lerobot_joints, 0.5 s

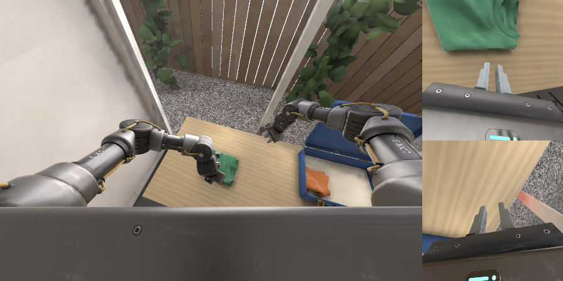R joints 69 35 -105 67 -52 -8 13, 582 -348 116, 13 2 -99, 94 32 13, 26. L joints 58 4 -104 97 -64 -35 142, 334 -28 112, 2 -20 -98, -56 -82 16, 14. Torso joints 938. Base. Head 0 58. Camera 119 0 840, 53 0 -85, 0 -100 0
{"right_j1.pos": 69.4, "right_j2.pos": 35.2, "right_j3.pos": -105.0, "right_j4.pos": 67.1, "right_j5.pos": -51.8, "right_j6.pos": -8.4, "right_j7.pos": 13.0, "right_grip.pos": 23, "left_j1.pos": 57.9, "left_j2.pos": 4.1, "left_j3.pos": -103.9, "left_j4.pos": 97.2, "left_j5.pos": -64.1, "left_j6.pos": -34.9, "left_j7.pos": 142.0, "left_grip.pos": 13, "t1.pos": 938.5, "forward.pos": 0.0, "left.pos": 0.0, "turn_left.pos": 0.0, "pan.pos": -0.1, "tilt.pos": 58.0}

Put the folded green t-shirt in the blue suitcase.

{"right_j1.pos": 69.4, "right_j2.pos": 35.0, "right_j3.pos": -105.1, "right_j4.pos": 68.5, "right_j5.pos": -52.3, "right_j6.pos": -8.9, "right_j7.pos": 13.0, "right_grip.pos": 43, "left_j1.pos": 58.0, "left_j2.pos": 4.1, "left_j3.pos": -103.8, "left_j4.pos": 96.8, "left_j5.pos": -64.0, "left_j6.pos": -34.1, "left_j7.pos": 141.6, "left_grip.pos": 43, "t1.pos": 938.6, "forward.pos": 0.0, "left.pos": 0.0, "turn_left.pos": 0.0, "pan.pos": -0.1, "tilt.pos": 58.0}
